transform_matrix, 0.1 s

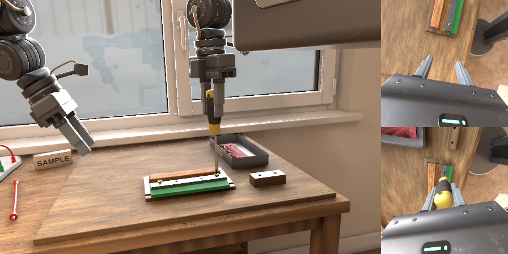R 448 -43 940, 0 -1 -100, -100 1 0, 33. L 552 216 890, -17 -45 -88, -94 35 0, 56. Camera -41 326 1048, 82 -52 -23, -54 -84 -5
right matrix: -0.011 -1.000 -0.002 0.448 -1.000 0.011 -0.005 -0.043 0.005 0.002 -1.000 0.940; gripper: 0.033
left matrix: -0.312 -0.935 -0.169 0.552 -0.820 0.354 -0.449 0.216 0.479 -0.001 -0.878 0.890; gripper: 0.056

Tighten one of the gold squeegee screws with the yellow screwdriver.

right matrix: -0.404 -0.915 -0.004 0.451 -0.915 0.404 0.001 -0.044 0.001 0.004 -1.000 0.937; gripper: 0.001
left matrix: -0.310 -0.936 -0.169 0.553 -0.821 0.353 -0.449 0.216 0.479 -0.001 -0.878 0.890
